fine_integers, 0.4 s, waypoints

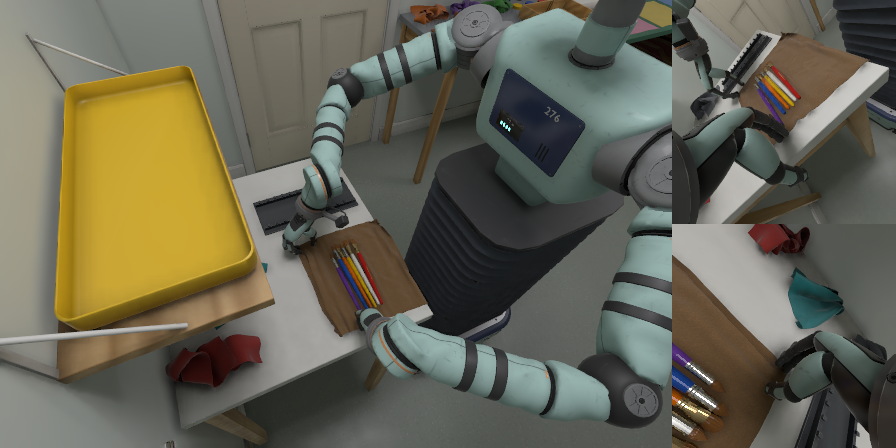R 544 -91 17, -24 0 -97, 97 0 -24, 24, tips 13 21 105, 18 57 106, 3 57 105. L 496 172 20, 0 14 -99, -1 99 14, 50, tips 12 -8 105, 18 -70 106, 4 -70 106. Base. Camera 673 336 709, -26 -53 -80, -91 40 3
54385,-9135,1743,-20900,-20947,2541,2416,1286,2061,10481,1802,5741,10580,347,5733,10477,49574,17184,1978,89,-31315,-2168,4964,1242,-811,10456,1782,-7020,10573,366,-7048,10551,0,0,0

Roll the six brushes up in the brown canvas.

54337,-9157,1541,-20882,-20921,2588,2580,1298,2141,10394,1805,6028,10571,346,5747,10480,49540,15851,1942,95,-31318,-2168,4987,1256,-780,10456,1780,-7040,10574,370,-7018,10550,3,4,0
